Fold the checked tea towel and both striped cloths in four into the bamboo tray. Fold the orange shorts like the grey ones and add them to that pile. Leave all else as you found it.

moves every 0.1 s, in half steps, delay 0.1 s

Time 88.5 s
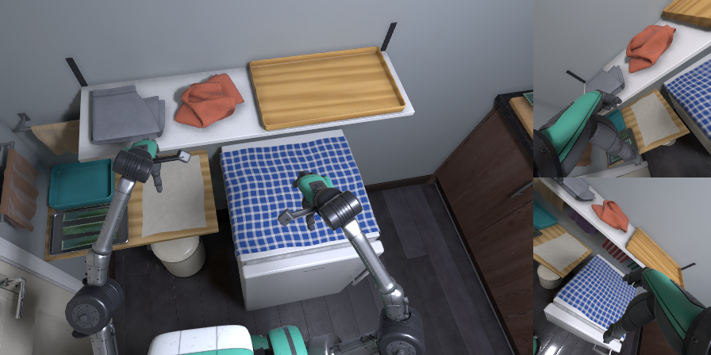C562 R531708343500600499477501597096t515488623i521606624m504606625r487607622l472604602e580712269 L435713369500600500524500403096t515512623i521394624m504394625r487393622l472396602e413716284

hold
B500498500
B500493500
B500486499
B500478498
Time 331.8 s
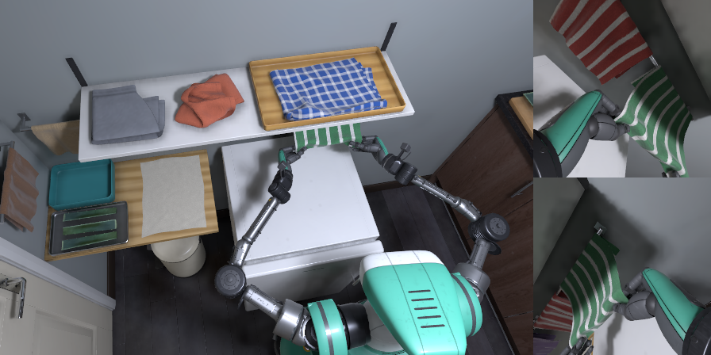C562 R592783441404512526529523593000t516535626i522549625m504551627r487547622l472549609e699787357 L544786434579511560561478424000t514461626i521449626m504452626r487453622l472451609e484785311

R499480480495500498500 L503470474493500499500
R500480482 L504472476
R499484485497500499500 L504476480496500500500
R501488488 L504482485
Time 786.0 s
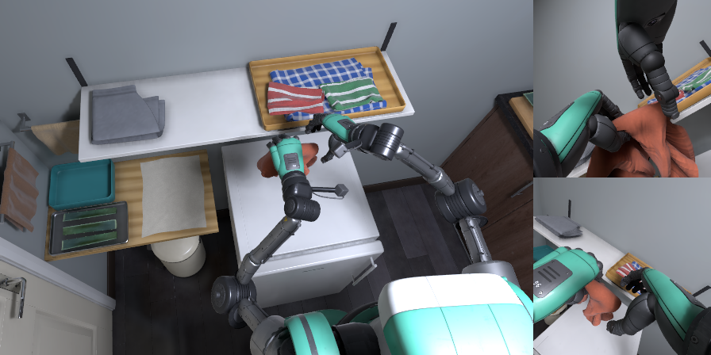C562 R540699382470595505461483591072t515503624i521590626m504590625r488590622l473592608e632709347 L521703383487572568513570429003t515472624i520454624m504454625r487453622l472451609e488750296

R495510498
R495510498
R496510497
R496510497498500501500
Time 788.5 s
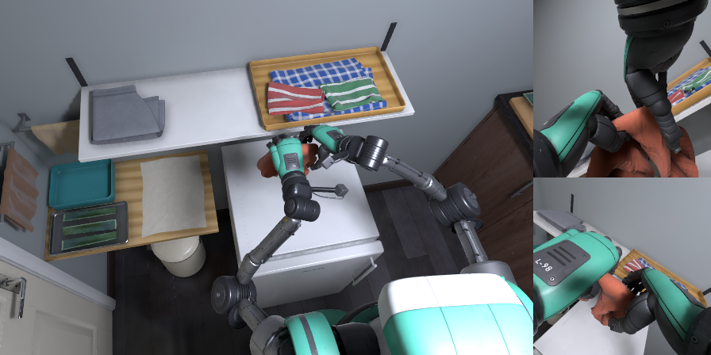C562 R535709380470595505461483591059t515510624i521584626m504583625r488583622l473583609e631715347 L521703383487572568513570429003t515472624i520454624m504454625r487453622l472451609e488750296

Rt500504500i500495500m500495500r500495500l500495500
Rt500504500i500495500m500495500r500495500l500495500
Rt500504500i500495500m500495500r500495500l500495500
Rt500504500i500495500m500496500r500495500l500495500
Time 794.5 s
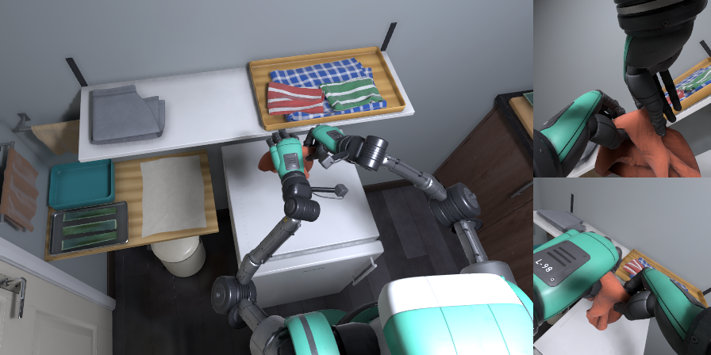C562 R535709380470595505461483591002t515537625i522555627m503553626r488547622l472548609e630715347 L521704383487572568513570429015t515469625i521439626m504438626r487438622l472438610e488750296

Li500501500m500501500
hold
hold
Lt500498499
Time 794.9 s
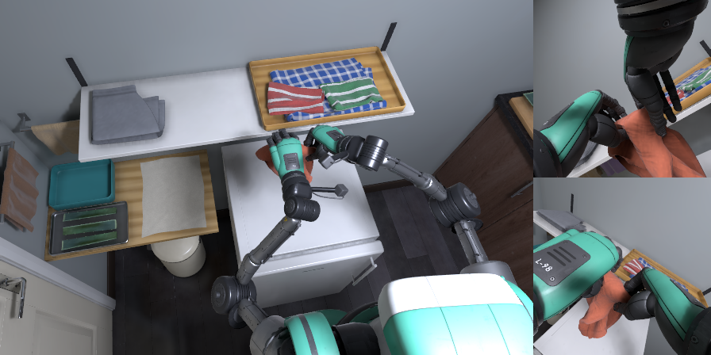C562 R535709380470595505461483591002t515537625i522555627m503553626r488547622l472548609e631715347 L521703383487572568513570429015t515468625i521438626m504438625r487438622l472436609e488750296

hold
hold
hold
hold
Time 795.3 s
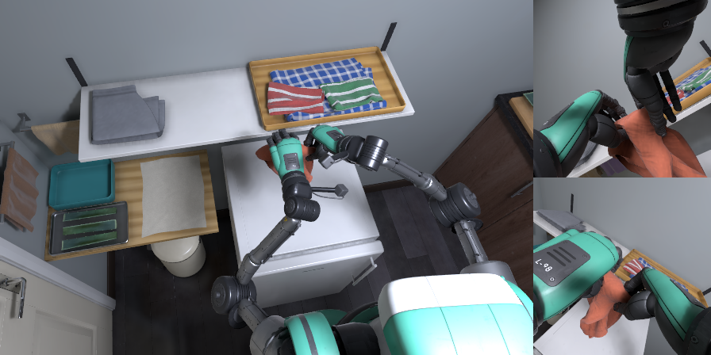C562 R535709380470595505461483591002t515537625i522555627m503553626r488547622l472548609e631715347 L521703383487572568513570429014t515467624i521439626m504438625r487438622l472436609e488750296

hold
Lt500499500
hold
hold
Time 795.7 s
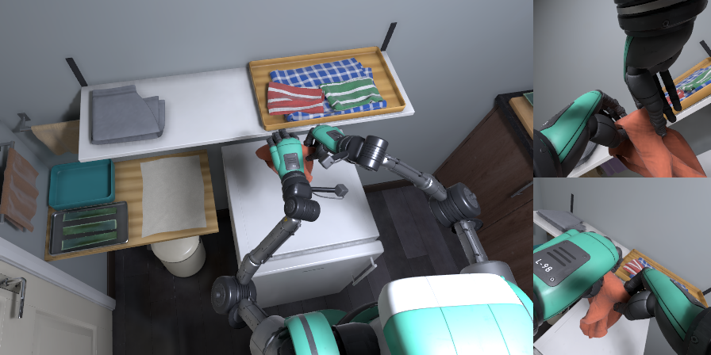C562 R535709380470595505461483591002t515537625i522555627m503553626r488547622l472548609e631715347 L521704383487572568513570429014t515467624i521439626m504438625r487438622l472436609e488750296

Lt500499500
hold
hold
hold
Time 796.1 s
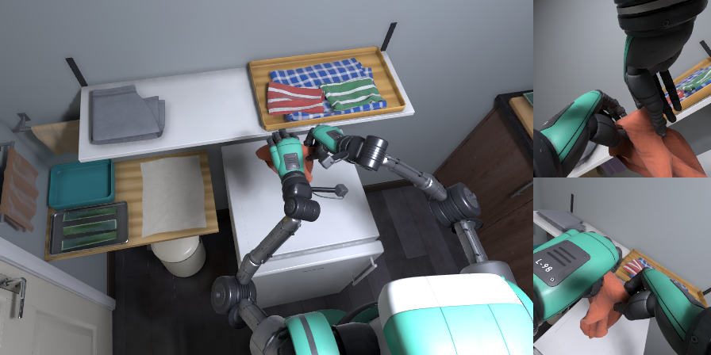C562 R535709380470595505461483591002t515537625i522555627m503553626r488547622l472548609e630715347 L521704383487572568513570429014t515468625i521439626m504438625r487438622l472436609e488750296

hold
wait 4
L497502499498500496500t500501500i500499500m500499500r500499500l500499500
L495504498497502495500t500507499i500493500m500493500r500493500l500493500
L492506497496504491500t500515499i500488500m500488500r500488500l500489500
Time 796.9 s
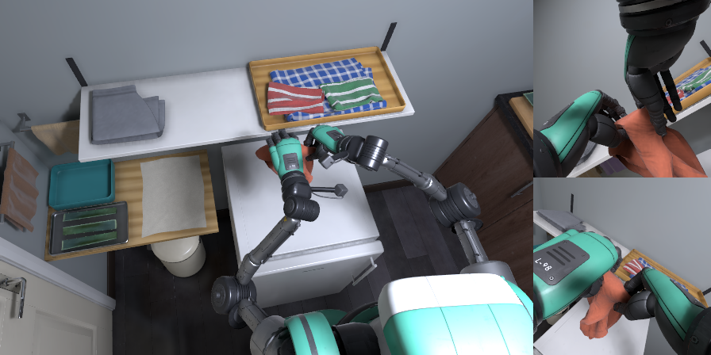C562 R535709380470595505461483591002t515537625i522555627m503553626r488547622l472548609e630715347 L520704383488573568514569429015t515468625i521438626m504438625r487438622l472436609e488750296

L488506494497506488500t501521499i500484500m500484500r500488500l500486500
L486510494495510485500t500520499i500483500m500484500r500485500l500484500
L484514494493510481500t500511500m500489500r500488499
L482514495492510479500t500503501l500493500
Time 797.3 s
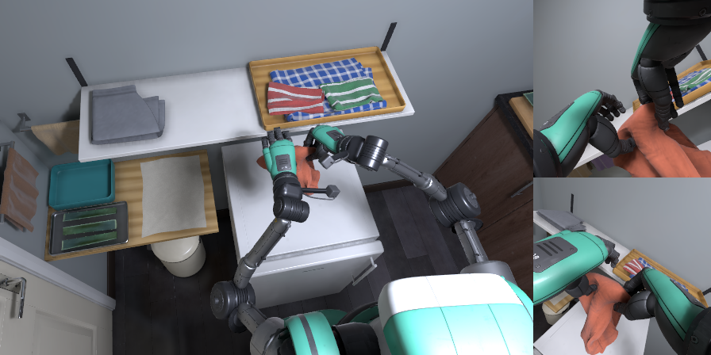C562 R535709380470595505461483591002t515537625i522555627m503553626r488547622l472548609e630715347 L518706382499575566516565426056t515490623i521419626m504419625r487421622l472417610e487752293

L482514495492510479500t500499501
L482514495493512481500l500499500
L482514495493512481500
L481514493493510481500
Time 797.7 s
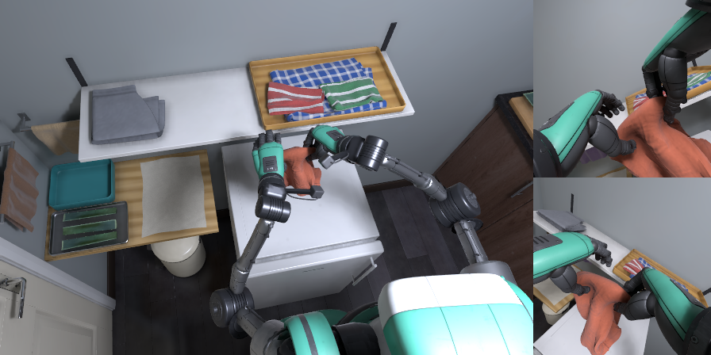C562 R535709380470595505461483591002t515537625i522555627m503553626r488547622l472548609e630715347 L515709381515578561519558421060t515491624i521416626m504416625r487416621l472413610e487755290

L483512493493510481500
L484512494493510481500
L484512494492510479500
L484512494492510479500
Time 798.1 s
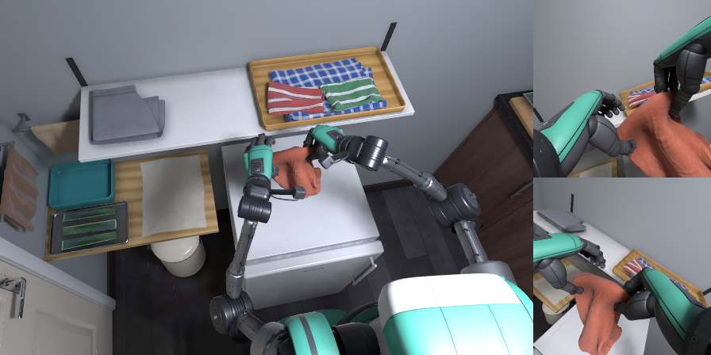C562 R535709380470595505461483591002t515537625i522555627m503553626r488547622l472548609e631715347 L512712379530578555521551417060t515491624i521416626m504416625r487416621l472413609e487757286

L484514494493512481500
L484514494493512481500
L484514494493510481500
L484512494492510479500
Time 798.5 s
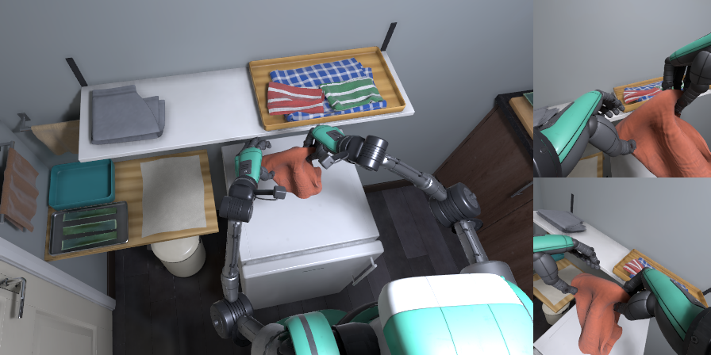C562 R535709380470595505461483591002t515537625i522555627m503553626r488547622l472548609e631715347 L509715378546575548520544412060t515491624i521416626m504416625r487416621l472413609e487758284

L484512494492510479500
L486512494493510481500
L487512495493510481500
L487510495494510483500
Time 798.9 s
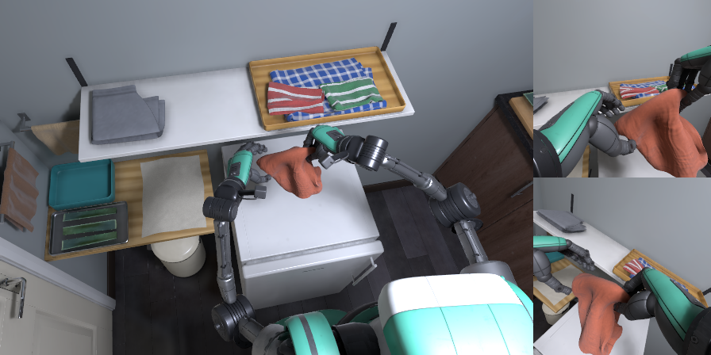C562 R535709380470595505461483591002t515537625i522555627m503553626r488547622l472548609e631715347 L507717377560570540520536409060t515491624i521416626m504416625r487416621l472413609e488760283

L489508496496508487500
L494506496497506490500
L495504498497504493500
hold
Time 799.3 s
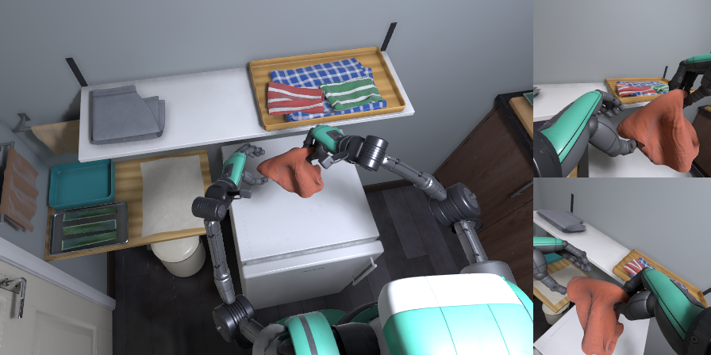C562 R535709380470595505461483591002t515537625i522555627m503553626r488547622l472548609e631715347 L505719376568565535518531407060t515491624i521416626m504416625r487416621l472413609e489760283

hold
hold
hold
hold
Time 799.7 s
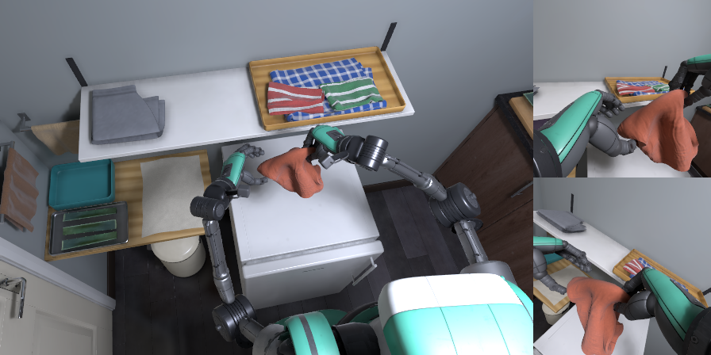C562 R535709380470595505461483591002t515537625i522555627m503553626r488547622l472548609e630715347 L505719376569564534518530406060t515491624i521416626m504416625r487416621l472413609e489760283

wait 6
L503498496499500498500t500503500i500497500m500496500r500496500l500497499
L506494495t500509500i500491500m500490500r500490500l500493498
L512492492496502497500t500509500i500491500l500493498
L515492490496504497500m500494500l500495498
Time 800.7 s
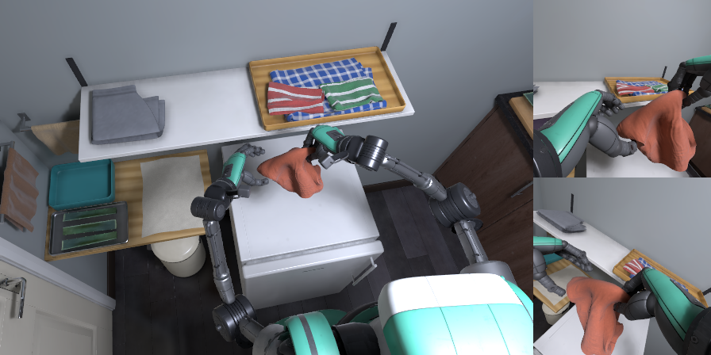C562 R535709380470595505461483591002t515537625i522555627m503553626r488547622l472548609e630715347 L505718375569564533518530406071t515496625i521410626m504410626r487409621l472408608e489760283

L517494494496504497500t500503500l500498499
L521498497
L522500500497500499500
L522504500497500499500
